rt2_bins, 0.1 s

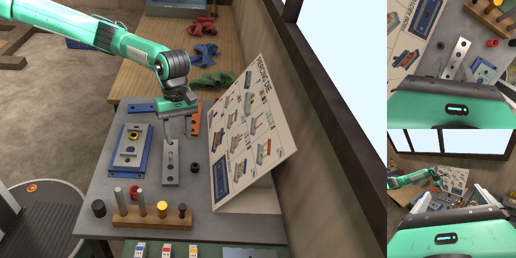R 451 -312 412, 77 62 -15, 63 -77 11, 110. L 713 27 117, 13 -30 -94, -91 -42 1, 48. Camera 785 -515 671, -4 72 -69, 99 11 5

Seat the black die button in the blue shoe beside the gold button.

0 128 128 128 128 128 128 0 139 124 118 121 125 131 144
